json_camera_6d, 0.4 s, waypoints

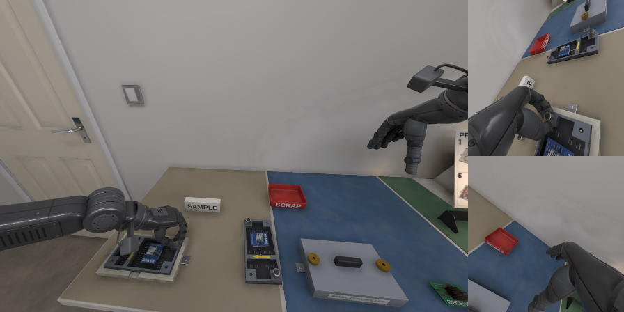R 371 -2 379, 1 88 48, 10 -48 87, 96, tips 15 -12 123, 21 106 124, 4 106 125, -13 107 122, -28 104 102. L -179 254 483, 2 87 49, -76 33 -55, 9, tips 15 -34 124, 25 -59 125, 6 -57 125, -10 -42 56, -22 -42 51. Base. Camera 497, -2 -88 -48
{"right": {"position": [0.371, -0.002, 0.379], "rotation": [-0.995, -0.034, 0.091, 0.096, -0.481, 0.872], "gripper": 0.096, "thumb": [0.015, -0.012, 0.123], "index": [0.021, 0.106, 0.124], "middle": [0.004, 0.106, 0.125], "ring": [-0.013, 0.107, 0.122], "little": [-0.028, 0.104, 0.102]}, "left": {"position": [-0.179, 0.254, 0.483], "rotation": [0.644, 0.365, -0.672, -0.765, 0.328, -0.554], "gripper": 0.009, "thumb": [0.015, -0.034, 0.124], "index": [0.025, -0.059, 0.125], "middle": [0.006, -0.057, 0.125], "ring": [-0.010, -0.042, 0.056], "little": [-0.022, -0.042, 0.051]}, "base": [0.000, 0.000, 0.000]}

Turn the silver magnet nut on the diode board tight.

{"right": {"position": [0.371, -0.002, 0.379], "rotation": [-0.995, -0.034, 0.091, 0.096, -0.482, 0.871], "gripper": 0.096, "thumb": [0.015, -0.012, 0.123], "index": [0.021, 0.106, 0.124], "middle": [0.004, 0.106, 0.125], "ring": [-0.013, 0.107, 0.122], "little": [-0.028, 0.104, 0.102]}, "left": {"position": [-0.179, 0.253, 0.482], "rotation": [0.075, 0.486, -0.871, -0.997, 0.053, -0.056], "gripper": 0.000, "thumb": [0.016, -0.049, 0.119], "index": [0.022, -0.049, 0.122], "middle": [0.006, -0.050, 0.122], "ring": [-0.010, -0.043, 0.056], "little": [-0.021, -0.041, 0.051]}, "base": [0.000, 0.000, 0.000]}
